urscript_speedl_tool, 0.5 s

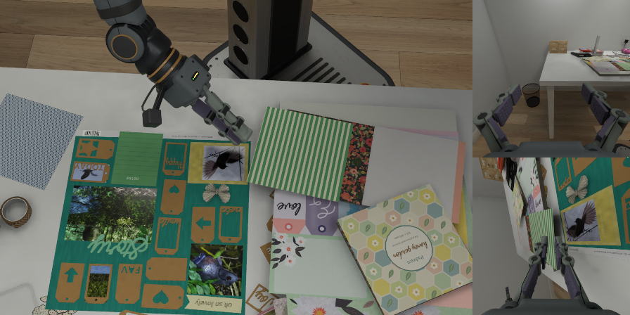R -8 949 551, 70 57 -42, -54 82 22, 13. L 668 864 908, -4 7 -100, -100 -1 4, 106. Camera 1004, -1 88 47, 100 1 0

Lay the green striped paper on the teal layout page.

speedl(in_tool([-0.002, 0.037, 0.019, 0.30, 0.14, 0.19]), a=5) # right
rq_move(224) # right
speedl(in_tool([0.000, 0.001, -0.001, 0.00, 0.00, 0.00]), a=5) # left
rq_move(0) # left
